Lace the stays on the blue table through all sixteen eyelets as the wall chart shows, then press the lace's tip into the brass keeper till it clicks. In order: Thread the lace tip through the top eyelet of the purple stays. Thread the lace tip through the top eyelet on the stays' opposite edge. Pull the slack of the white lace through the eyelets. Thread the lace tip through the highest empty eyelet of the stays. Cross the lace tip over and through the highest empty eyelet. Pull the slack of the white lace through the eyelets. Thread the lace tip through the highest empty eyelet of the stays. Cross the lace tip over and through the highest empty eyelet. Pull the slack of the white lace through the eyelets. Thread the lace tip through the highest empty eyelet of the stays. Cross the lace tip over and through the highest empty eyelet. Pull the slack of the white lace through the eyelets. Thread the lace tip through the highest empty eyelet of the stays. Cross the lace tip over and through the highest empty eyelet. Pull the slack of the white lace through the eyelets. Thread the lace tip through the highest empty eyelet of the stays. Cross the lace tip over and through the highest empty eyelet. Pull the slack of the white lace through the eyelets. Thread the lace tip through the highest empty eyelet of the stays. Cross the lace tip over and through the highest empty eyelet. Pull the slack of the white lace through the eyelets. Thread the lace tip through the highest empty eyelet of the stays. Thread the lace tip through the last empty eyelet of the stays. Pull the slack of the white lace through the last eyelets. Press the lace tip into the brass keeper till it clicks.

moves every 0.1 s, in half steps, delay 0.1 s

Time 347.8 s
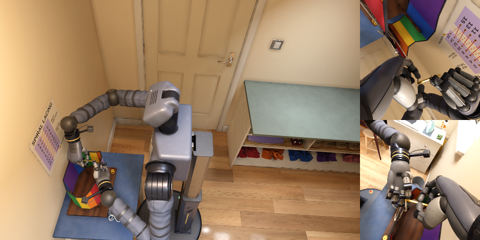C552 R410795407528595510495511401000t518537607i520552608m506544567r490541560l478540554e431770493 L417795410466450580524413456006t518468607i518437608m507456574r490460566l479461559e503816317

Lt500495500i500505500
Li500505500
Li501505500
Li501505500
Lt500499500i501505500
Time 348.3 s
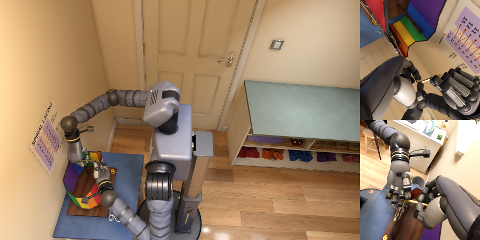C552 R410795407528595510495511401000t518537607i520552608m506544567r490541560l478540554e431770493 L417795410466450580524413456000t518463607i519443608m507456574r490460566l479461559e504816317

Lt500498499i500505499
Lt500500499i500502499
Lt500497498i500504498m500500497r500499498l500500498
Li501504498r500500497
Lm500500497r500500497l501500497
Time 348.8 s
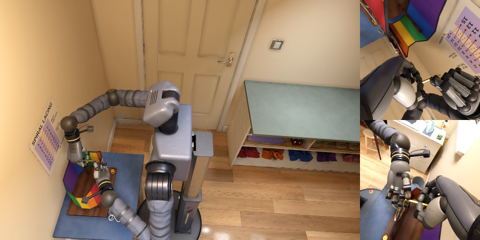C552 R410795407528595510495511401000t518537606i520552608m506544567r490541560l478540554e431770493 L417795410466451580524413456000t517463606i519448608m507456574r490460566l479461559e504816317

Lm500500497r500500497
Lt500496498m500500497r500500497l500500498
Lm500500497l500499498
Lm500500497r500499498
Ri500498498r500500501 Lt500497499l500499499
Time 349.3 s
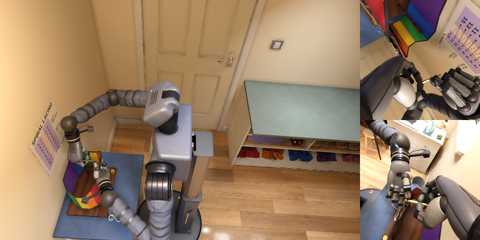C552 R410795407528595510495511401000t518537606i520552608m506544567r490541560l478540554e431770493 L417795410466451580524413456000t517463606i519448608m507456568r490460561l479461555e504816317

Rt500501500i500499500r500500501 Lm499500500
Rt500499500i500501500r500500499 Lm500500501
Rt500497500i500502500r500500499 Lm500500501r499500500l500500501
Rt500496500i500504500
Rt500495501i500505500
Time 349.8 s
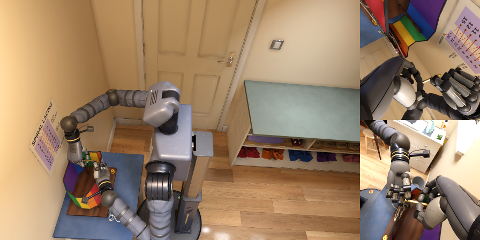C552 R410795407528595510495511401000t518536606i519553608m506544567r490541560l478540554e431770493 L417795410466451580524413456000t517463606i519448608m507456567r490459560l479460554e504816317

Rt500496501i499508500m500500503r500500502l500500502
Rt500499500m500500505r500500503
Rm500500505r500500503
Ri499501499l500500502
R500496500m500500502r500500502 L500500500499500502500
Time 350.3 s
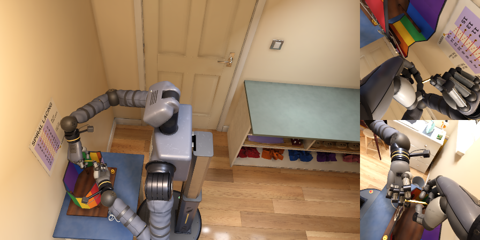C552 R410795407528595510495511401006t518532607i518562608m506544572r490541562l478540556e431770493 L417795410466450580524413456000t517463606i519448608m507456568r490459560l478460555e504816317

R502480501497504498500r500500502
R505464504492510497500l501500501 L500502497499502504500
R505464514488520493500r500499501 L498504493493506512500
R503476522481530488500r500499501 L493506489488510521500
R504486528477536484500l500499501 L489508484483512532500
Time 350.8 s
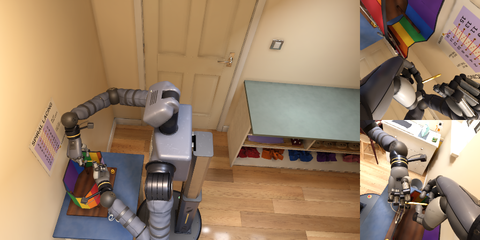C552 R411790408531595502488507401006t518532607i518562608m506544574r490541565l479540558e432769496 L417795409470451582527413458000t517463606i519448608m507456568r490459560l478460555e502815315

R504492534473542482500r500500501 L488510480479516540500
R506496535472544481500 L487512477477518543500
R507496533473544479500 L487510477476520544500
R508498532473544479500 L487508477476520547500
R508500532475542480500 L488508480477520546500
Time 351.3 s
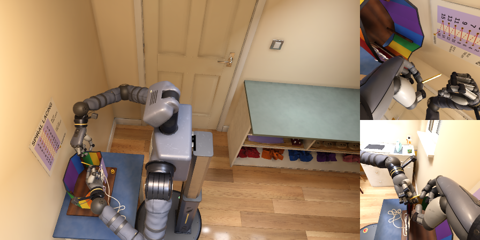C552 R412787415540585467452489413006t518532607i518562608m506544574r490540566l478539559e446778513 L415799405498462592551420468000t517463606i519448608m507456568r490459560l478460555e495811308

R511508531476542479500 L485506486478522544500
R511514529477542474500 L485502491480526545500
R513522525478542470500e571508545 L484502495480528545500
R514526521480540467500 L482500497481528544500
R517528521480540467500 L484500498483528542500
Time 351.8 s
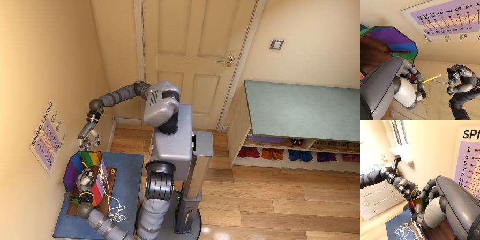C552 R415788421537566434419487442006t518532607i518562608m506544574r490540566l478539559e466783526 L412801401531486594574441467000t517463606i519448608m507456568r490459560l478460555e484808307

R517528521480538467500 L484500498481528544500
R518528519481538465500 L486498499480528542500
R518528516481536465500 L484498501480530542500
R517528513481530462500 L485500503481532541500
R518528509480524457500 L487502507482534537500
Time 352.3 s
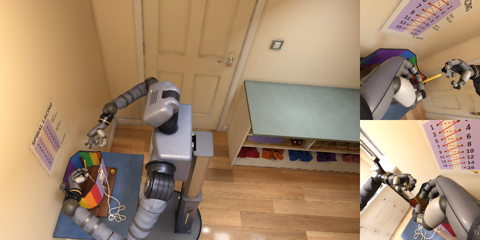C552 R419795426526542413404508475006t518532607i518562608m506544574r490540566l478539559e482782534 L409802401554518582582465454000t517463606i519448608m507456568r490459560l478460555e470805309

R519526505480518454500 L487504513481536534500
R522526502478514453500 L489506517480538532500
R523526500478514450500 L490508520480540532500
R523524500478514450500 L490508520478542531500
R523524500478514453500 L491506521480542530500
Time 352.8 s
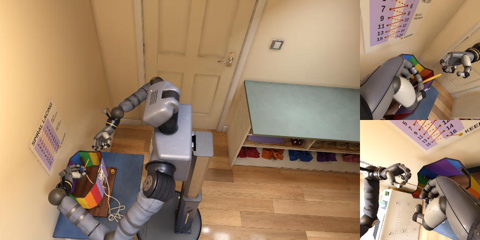C552 R424801426522513403412544486006t518532607i518562608m506544574r490540566l478539559e490783536 L406805403567550555571480432000t517463606i519448608m507456568r490459560l478460555e454799316

R523526503478514453500 L493506522480540530500t500496498r500499500l501500499
R525526504481516452500 L494508524481540531500t501496498i501504498m500500499r500499499
R525526507481520452500 L496510525481542531500
R525526507481522452500 L496510528481542531500m500500498r500499499l500500499
R525526507481522452500 L498512532482542529500
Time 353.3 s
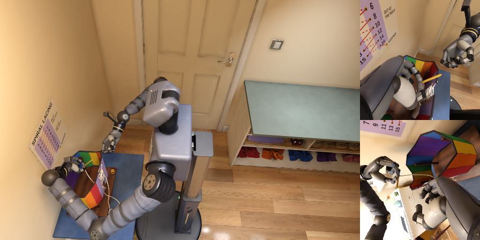C552 R430806427507487401436576486006t518532607i518562608m506544574r490540566l478539559e496783537 L404808408563575518545483413000t518463606i520448608m507456567r490458559l479460554e440791327

R525524507483522454500 L500512533484544528500
R526526505483522454500 L500514533484544528500
R526526505483522454500e514486508 L501514531482544529500
R524522506483520457500e509486507 L502514530484542528500
R515512504488512473500e506492505 L501508518491526518500r500500499
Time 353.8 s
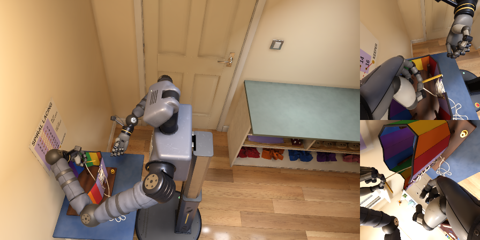C552 R435813429477474406471594481006t518532607i518562608m506544574r490540566l478539559e501781539 L403812415541589483513475404000t518463606i520448608m507456565r490458559l478460553e431784339

R507504501 Lt500497499i499503498m500500501r500501500
Lr500501501l501500501
Li500503498m500500502
Lr500500501
hold
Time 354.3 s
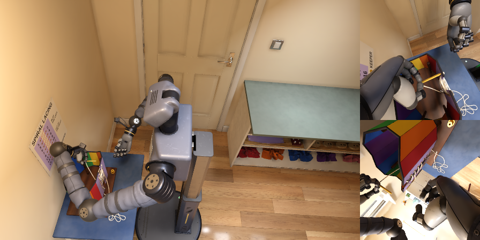C552 R437814430469472409481595477006t518532607i518562608m506544574r490540566l478539559e502780540 L402813416531592475504472404000t517463606i519448608m507456567r490459560l479460554e429782343

hold
hold
hold
R490544497504500495500 L500544500
R479588494506500489500 L499590504
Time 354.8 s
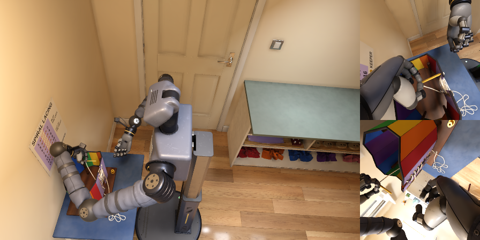C552 R437814430469472409481595477006t518532607i518562608m506544574r490540566l478539559e502780540 L403813417532592475504472404000t517463606i519448608m507456567r490458560l479460554e429782343

R475608490508500486500 L501612506
R475608493508500486500 L498608506500502500500
R475608496508500486500 L499608504
R476608494507498488500 L501606506
R476600492509498489500 L502598504
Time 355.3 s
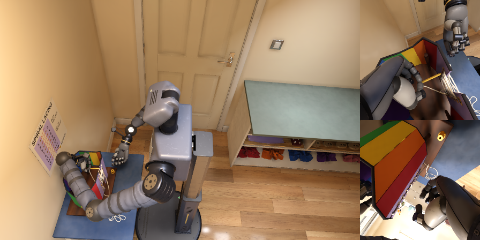C552 R431841428467481408491598483006t518532607i518562608m506544574r490540566l478539559e500795529 L402840418532591474503472404000t517462606i519448608m507456567r490458560l479460554e435791346

R474586488507500491500 L500588503i501504498
R475560480505500494500 L500568500t501496498i501504497m500500499r500500499
R474536475 L500548500l500500499
R476520472 L500536500t500497499
R480512470 L502530501t500498499i500503498
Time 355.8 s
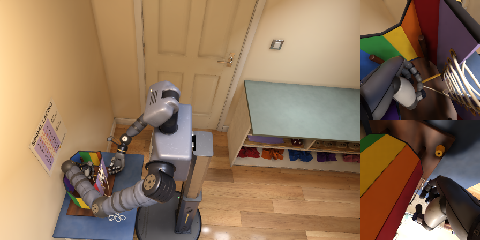C552 R424861424467487407498599487006t518532607i518562608m506544574r490540566l478539559e496806518 L402861419532591474503472404000t518462606i519448608m507456567r490458559l479460554e439797352

R489506471501502498500 L503516500500500500500m500500501l500500501
R495502474 Lr500500501
R498500473 L500500500
R498498476 L500500500
R499500484
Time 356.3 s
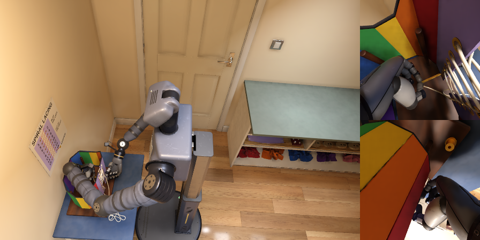C552 R421862416466487407499599487006t518532607i518562608m506544574r490540566l478539559e491809513 L403865419532591474503472404000t517463606i519448608m507456567r490459560l478460554e439798353

hold
R500500500
hold
hold
hold
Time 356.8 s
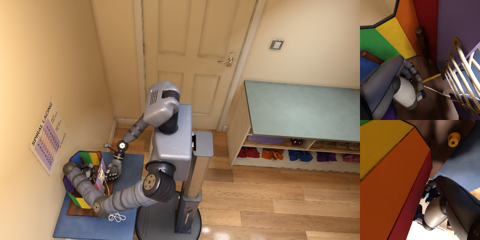C552 R421862414466487407499599487006t518532607i518562608m506544574r490540566l478539559e490809512 L403865419532591474503472404000t517463606i519448608m507456567r490459560l478460554e439798353

hold
hold
L501500498
L504500498500498497500
L508502499501498496500
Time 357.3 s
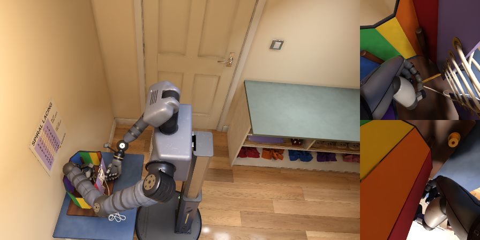C552 R421862414466487407499599487006t518532607i518562608m506544574r490540566l478539559e490809512 L403865419532591474503472404000t517463606i519448608m507456567r490459560l478460554e439798353

L513504500499498494500
L516504499499498492500
L519498502497498490500
L518494503497498490500
R502500501501500498500 L518496503497496490500
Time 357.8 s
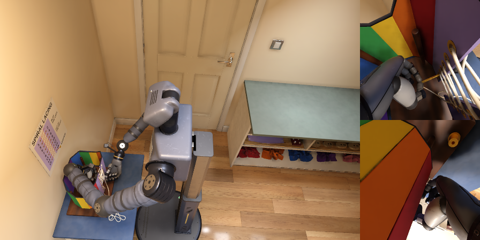C552 R421862414466488407499599487006t518532607i518562608m506544574r490540566l478539559e490809512 L406865418538589474503471404000t517463606i519448608m507456567r490459560l478460554e440799353

R500500503501500496500 L519498502499496489500
R501500506499500492500 L520500500499496489500
R503500510500498487500 L518502499499496489500
R503500512501498486500 L523502500497496488500
R503500512501500486500 L524502501495496486500
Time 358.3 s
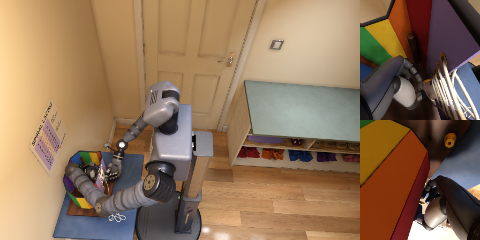C552 R421863415466490407505599487006t518532607i518562608m506544574r490540566l478539559e489808513 L412865419547584474504469405000t517463606i519448608m507456567r490459560l478460554e441800354

R502500507499500492500
L506500499
hold
Rt500504500i500496500
Rt500505500i501495500 L500500500
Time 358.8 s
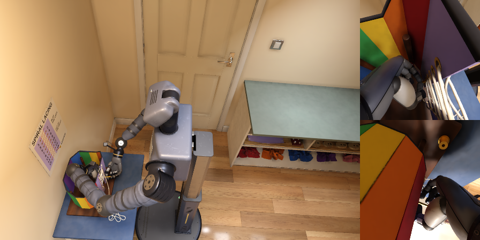C552 R421863417466492406511599487006t518532607i518562608m506544574r490540566l478539559e488807514 L415865419553581473503467406000t517463606i519448608m507456567r490459560l478460554e442800354

Ri501495500
Ri501495500
Ri500495500
Rt500501500i500495500
Rt500503500
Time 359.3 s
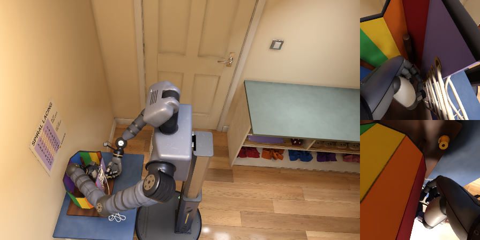C552 R421863417466492406511599487000t518537607i519555608m506544574r490540566l478539559e488807514 L415865419553581473503467406000t517463606i519448608m507456567r490459560l478460554e442800354

Rt500499499i500499499
Rt500501498i500498498m500500498r500500498l501500498
Rm500500497r500500497
Rt500503499i500497499m500500497r500500497l501500497
Rm500500497r500500497
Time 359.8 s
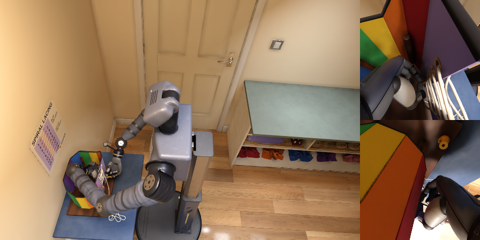C552 R421863417466492406511599487000t517537606i519553607m506544572r490540564l479539558e488807514 L415865419553581473503467406000t517463606i519448608m507456567r490459560l478460554e442800354

Rm500500497r500500497l500500498
Rm500500497r500500497l500501498
Rm500500497r500501498
Ri501497498l500501499 Lt500498499
Lt500499500i500501500
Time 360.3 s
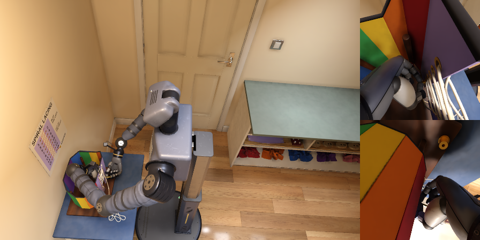C552 R421863417466492406511599487000t517537606i519552608m507544567r490540560l479540554e489807514 L415865419553581473503467406000t517463606i519448608m507456567r490459560l478460554e442800354

Rr499501499l500500499 Lt500501500i500499500
Lt500502500i500498500
Ri500498499 Lt500504501i499496500
Rm500500501l500500501 Lt500505500i499494500
Rr500500501 Lt500504500i499492500m500500502r500500502l500500502
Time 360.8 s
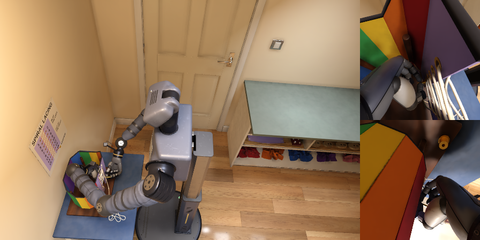C552 R421863417466492406511599487000t517537606i519552608m507544566r490541559l478540553e488807514 L415865419553581473503467406000t517465607i519446608m507456567r490459560l478460554e442800354

Lt500502500m500501504r500501504
Lr500501505l500500503
Lm500501503r500501503
R503498500 L498498499m500500502r500500502
R516496502 L489484501502504504500m500500502l501500501
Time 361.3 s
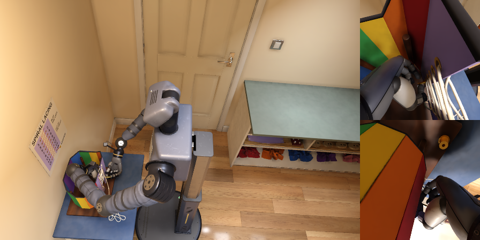C552 R421863417466492406511599487000t517537606i519552608m507544567r490541560l478540554e488807514 L415865419553581473503467406006t517469607i518438608m507457572r490460565l478460558e442800354

R530494503 L478472503503508510500m500499502e482482494
R539494505 L468466498504512518500l500501501
R539494505500498500500e514486521 L463466489504514521500l500501501
R538492509501494498500 L465452486505512519500
R537492514500488497500 L474434488505510516500
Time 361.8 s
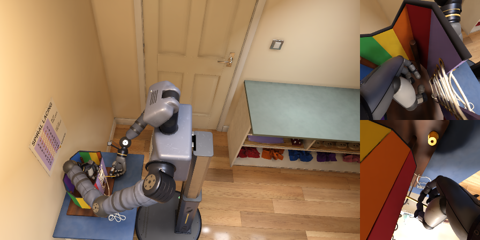C552 R429861418466492406511599487000t517537606i519553608m507544567r490541560l478540554e492805518 L408859418541587472499469405007t517469607i518438608m507457574r490460566l478461559e438797352

R537492521500482497500 L487408487504506511500
R538490527501478498500 L501388488504500505500
R537490531501474498500 L516378489506492505500
R535490533500472497500 L525376491511488509500
R531486535501472496500 L530376490514486508500
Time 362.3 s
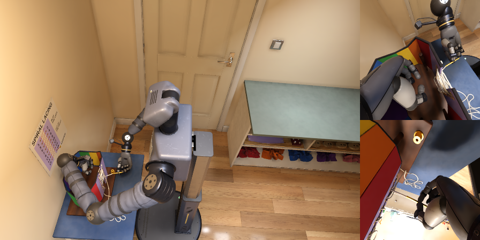C552 R439859424482493402515598491000t517537606i519553608m507544567r490541560l478540554e494800524 L406834415531592475500474403007t517469607i518438608m507457574r490460566l478461559e435791341

R528482539502474494500 L529384492514486508500
R526478545501474493500 L519428495509492505500
R523476548502474491500 L506474499
R521476552503474490500
R520476553503474490500
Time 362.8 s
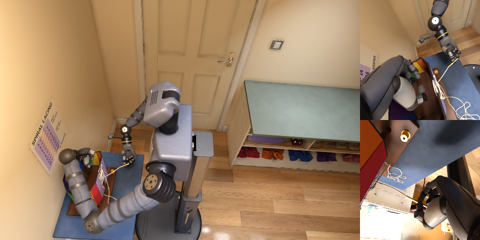C552 R448854435505495400523597497000t517537606i519553608m507544567r490541560l478540554e493793530 L411811414526596487510484402007t517469607i518438608m507457574r490460566l478461559e435788332

R520476553500474490500t501502499i500497498m500500501l501500500
R519474548502476491500i501496498 L501500498
R512484530502484494500m500500499r500500499
Rl500500499
Ri500497498
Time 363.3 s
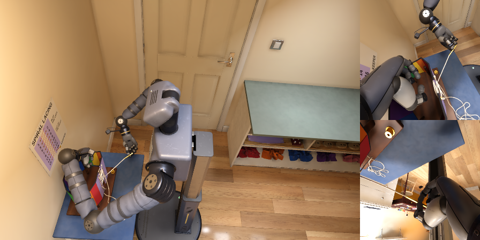C552 R453848447525496403530595504000t518537606i520552608m507544568r490541560l479540554e491786535 L411811414527595487510483402007t517469607i518438608m507457574r490460566l478461559e435788333

hold
R500500500m500500501r500500501l501500501
hold
hold
Li500499500
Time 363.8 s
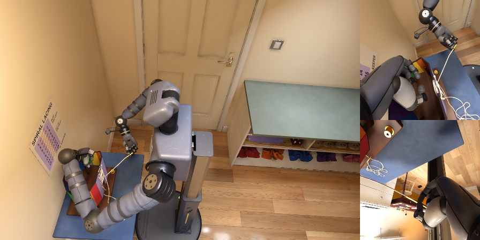C552 R454849447526496403531595504000t518537606i519552608m507544567r490541560l479540554e491786534 L411811414527595487510483402007t517469607i518438608m507457574r490460566l478461559e435788333

Lt501504505i499494507m499500506r500501502
Lt501517515i497479516m498494525r499501519l501502509
Lt500532517i499466515m497469545r498483545l500497531
Lt498535509i504469507m496446541r497451551l496469547
Lt499524501i505480499m497451521r496436532l492437532
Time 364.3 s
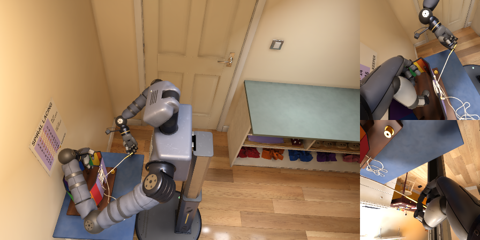C552 R454849447526496403531595504000t518537606i519552608m507544567r490541560l479540555e491786534 L411811414527595487510483402040t518487622i515414625m504449604r489460590l479464573e435788333

Lt498511498i504492498m502468504r500458509l494447511
Lt499505499m502486500r501482499l497472496
Lr501491498l500490496
Ll499493496
R503498502 L503500500t500494501i500504501m500502500r500501499l500502501
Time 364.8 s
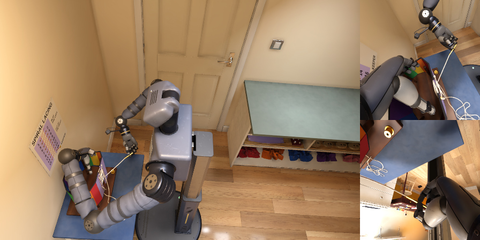C552 R454849447526496403531595504000t518537606i519552608m507544567r490541560l479540555e491786534 L411811414527595487510483402096t515512623i521395624m504395625r488397622l472400605e435788333

R529484528503498502500 L510496503506492502500t500484502i500516502m500511500r500512500l500510505
R563464559508494506500 L521494506512482504500t500485501i500516501m500512500r500512500l500511505
R584452578511490509500 L527492508515478504500t500488500i500512500m500511500r500512500l500510503
R589448581512490507500 L531492509516478505500t499491500i500511500m500512500r500512500l500511501
R589450581511490506500 L529492508518478503500t499488500i500512500m500512500r500512500l500510500
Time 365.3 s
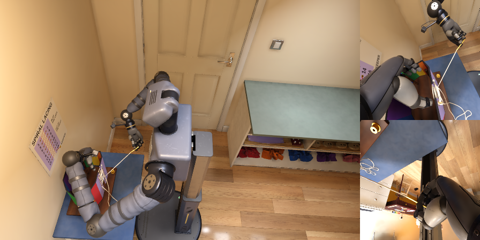C552 R464843458530502404527596510000t518537606i519552608m507544567r490541560l479540555e498773542 L414810416526596496520490403071t516495625i521412625m504407625r488407621l472411609e439792329

R586450582511490506500 L525494507518476503500t500488500i500512500m500512500r500512500l500507499
R584450581511488506500 L525496507518476503500t500490500i500512500m500512500r500512500l500508499
R584450581511488506500 L527494508516478505500t500491500i500505500m500512500r500512500l500509500
R587448580508492506500 L528494509516478505500t500492500i500505500m500507500r500505500l500504500
R587446580506494502500e518372476 L528494509515478504500t500496500i500504500m500506500r500505500l500503500
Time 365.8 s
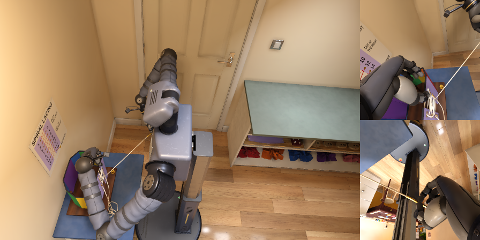C552 R488830479538514409520595523000t518537606i519552608m507544567r490541560l479540555e505736548 L421809418521597516540507409037t515479625i521429625m504427626r488428622l473427609e449799323

R584446581 L529494508516478502500i500502500m500501500e541522483
R583444579498498496500 L528494509518476503500t501494498i500504499m500503499r500502500e544524486
R586442579496502492500 L528494509516476505500t500498500i500501500m500501500
R584442578493504489500 L528496509516478505500m500501500
R584440578492504491500 L528494509516478505500
